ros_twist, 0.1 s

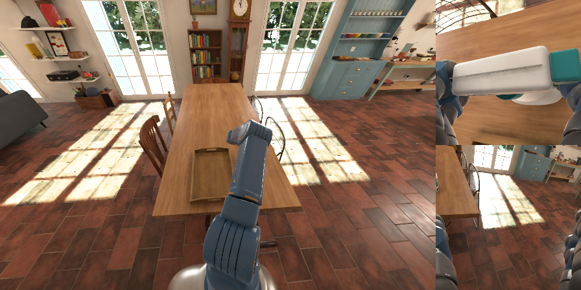R 386 -115 412, 44 90 -7, 89 -42 20, 115, tips 0 -72 116, 15 70 117, -15 70 117. L 272 779 234, 69 30 -66, 5 -93 -37, 84, tips 0 55 116, 15 -53 117, -15 -51 118. Camera -13 83 904, 6 74 -67, 100 -8 0

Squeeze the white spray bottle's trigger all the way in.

right_twist: {linear: {x: 0.000, y: 0.000, z: 0.000}, angular: {x: 0.00, y: 0.00, z: 0.00}}
right_gripper: {position: 0.115}
right_thumb: {thumb_x: 0.000, thumb_y: 0.000, thumb_z: 0.000}
right_index: {index_x: 0.000, index_y: 0.000, index_z: 0.000}
right_middle: {middle_x: 0.000, middle_y: 0.000, middle_z: 0.000}
left_twist: {linear: {x: 0.001, y: 0.009, z: -0.004}, angular: {x: 0.11, y: -0.01, z: -0.01}}
left_gripper: {position: 0.069}
left_thumb: {thumb_x: 0.000, thumb_y: 0.000, thumb_z: 0.000}
left_index: {index_x: 0.000, index_y: 0.000, index_z: 0.000}
left_middle: {middle_x: 0.000, middle_y: 0.000, middle_z: 0.000}
